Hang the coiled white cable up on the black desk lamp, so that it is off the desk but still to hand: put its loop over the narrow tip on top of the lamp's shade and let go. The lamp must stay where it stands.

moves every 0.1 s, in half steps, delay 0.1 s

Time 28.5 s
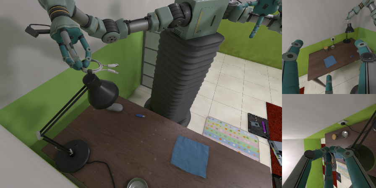C546 R454565343544556430497579561006t500492647i509505648m488506648e463573429 L625545414436529429423474559142t500582647i571459647m429459647e720566467

R479522510
hold
hold
hold
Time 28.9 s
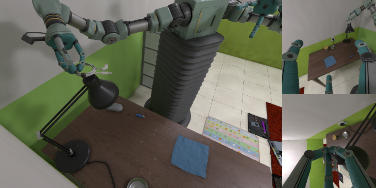C546 R450569344546553428501580560006t500492647i509505648m488506648e463575431 L625545414436529429423474559142t500582647i571459647m429459647e720567468

hold
hold
hold
hold
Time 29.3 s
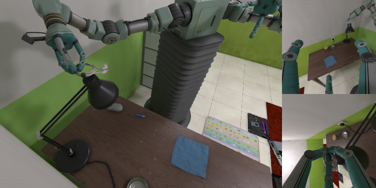C546 R450569344546553428501580560006t500492647i509505648m488506648e463575431 L625545414436529429423474559142t500582647i571459647m429459647e720567467

R503496506
hold
hold
hold
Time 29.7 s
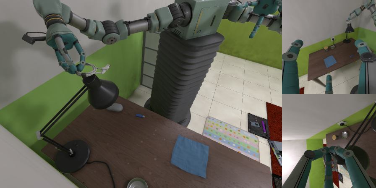C546 R450569345546553428500580560006t500492647i509505648m488506648e463575431 L625545414436529429423474559142t500582647i571459647m429459647e720567467

hold
hold
hold
hold
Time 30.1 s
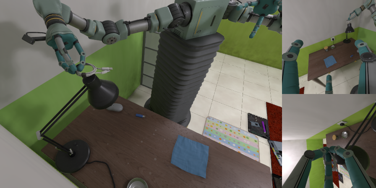C546 R450569345546553428501580560006t500492647i509505648m488506648e463575431 L625545414436529429423474559142t500582647i571459647m429459647e720567467

hold
hold
hold
hold
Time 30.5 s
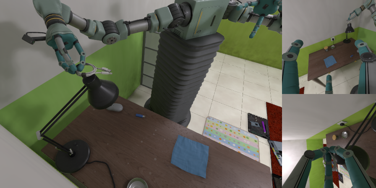C546 R450569345546553428501580560006t500492647i509505648m488506648e463575431 L625545414436529429423474559142t500582647i571459647m429459647e720567467

hold
hold
hold
hold
